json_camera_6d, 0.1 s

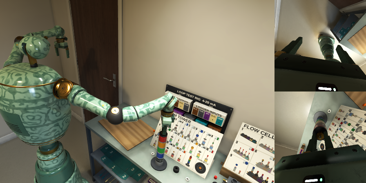R 158 234 981, -5 89 46, 6 -46 89, 23. L -668 -323 1487, -5 88 47, 91 23 -34, 110. Base. Camera 943, 4 -88 -46
{"right": {"position": [0.158, 0.234, 0.981], "rotation": [-0.997, -0.071, 0.028, 0.057, -0.459, 0.887], "gripper": 0.023}, "left": {"position": [-0.668, -0.323, 1.487], "rotation": [0.403, -0.412, 0.817, 0.914, 0.225, -0.337], "gripper": 0.110}, "base": [0.000, 0.000, 0.000]}

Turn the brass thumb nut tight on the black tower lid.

{"right": {"position": [0.158, 0.235, 0.980], "rotation": [-0.849, -0.281, 0.448, 0.526, -0.363, 0.769], "gripper": 0.018}, "left": {"position": [-0.668, -0.322, 1.487], "rotation": [0.403, -0.412, 0.817, 0.914, 0.225, -0.337], "gripper": 0.110}, "base": [0.000, 0.000, 0.000]}
